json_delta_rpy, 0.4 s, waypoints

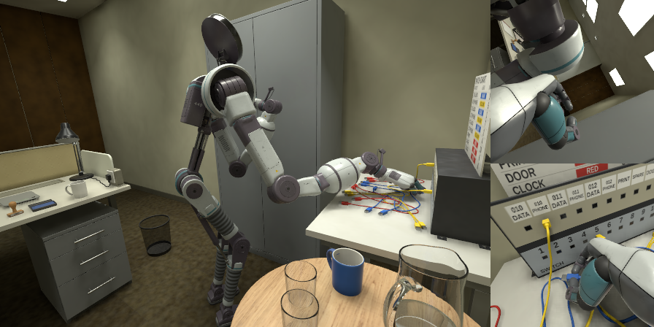R 782 -581 798, 71 -5 -70, -6 -100 0, 0, tips 24 44 133, 27 74 135, 9 56 79. L 314 236 1276, 17 97 18, 98 -18 1, 7, tips 24 -39 133, 26 -78 136, 9 -54 93. Base. Camera -336 -1247 1251, 38 89 -24, 91 -40 -7

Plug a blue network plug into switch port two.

{"right": {"position": {"x": -1.4, "y": 9.3, "z": 32.9}, "rotation": {"roll": 0.5, "pitch": 2.9, "yaw": -23.9}, "thumb": {"thumb_x": 2.8, "thumb_y": 18.2, "thumb_z": -10.2}, "index": {"index_x": 4.1, "index_y": -18.8, "index_z": -11.0}, "middle": {"middle_x": 0.0, "middle_y": 0.0, "middle_z": -0.1}}, "left": {"position": {"x": 0.0, "y": 1.1, "z": -0.3}, "rotation": {"roll": -0.1, "pitch": 0.0, "yaw": 0.0}, "thumb": {"thumb_x": 0.1, "thumb_y": 0.0, "thumb_z": 0.0}, "index": {"index_x": 0.0, "index_y": 0.2, "index_z": -0.7}, "middle": {"middle_x": 0.0, "middle_y": -0.1, "middle_z": -0.8}}}
